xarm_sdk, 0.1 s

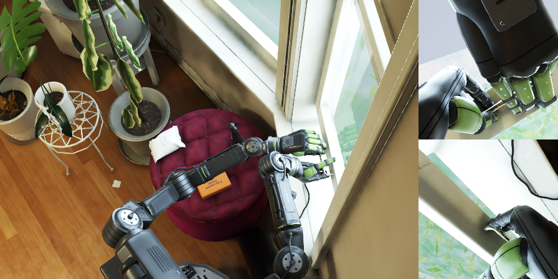R 669 6 852, 92 -37 -8, -8 2 -100, 96, tips 15 -12 123, 20 99 126, 4 106 125, -12 107 122, -28 104 102. L 706 73 813, 67 -57 -47, -36 31 -88, 2, tips 13 -37 125, 18 -51 124, 5 -57 123, -12 -53 121, -28 -55 109. Camera 102 -328 2292, 21 41 -89, 80 -60 -9
right.set_servo_cartesian([668.8, 6.1, 851.6, -94.8, -0.5, -111.9])
right.set_gripper_position(850)
right.move_thumb(15.2, -12.2, 123.0)
right.move_index(20.0, 98.6, 126.3)
right.move_middle(4.1, 106.3, 125.3)
right.move_ring(-11.9, 106.6, 122.0)
right.move_little(-28.1, 104.4, 102.2)
left.set_servo_cartesian([706.0, 72.9, 813.3, -118.3, 0.2, -130.5])
left.set_gripper_position(15)
left.move_thumb(12.8, -36.9, 124.9)
left.move_index(17.9, -50.5, 124.4)
left.move_middle(4.9, -56.6, 123.3)
left.move_ring(-12.5, -53.0, 121.1)
left.move_little(-28.0, -55.0, 109.1)

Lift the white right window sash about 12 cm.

right.set_servo_cartesian([659.9, 12.5, 845.6, -94.0, 0.3, -111.8])
right.set_gripper_position(837)
right.move_thumb(14.9, -12.0, 123.1)
right.move_index(17.0, 92.6, 127.3)
right.move_middle(4.2, 106.5, 125.3)
right.move_ring(-12.0, 106.6, 122.0)
left.set_servo_cartesian([697.7, 77.9, 814.7, -118.2, 0.3, -130.5])
left.set_gripper_position(62)
left.move_thumb(12.8, -32.9, 124.9)
left.move_index(16.9, -53.5, 124.4)
left.move_middle(4.9, -60.6, 123.3)
left.move_ring(-12.5, -58.0, 121.1)
left.move_little(-28.0, -60.0, 109.1)
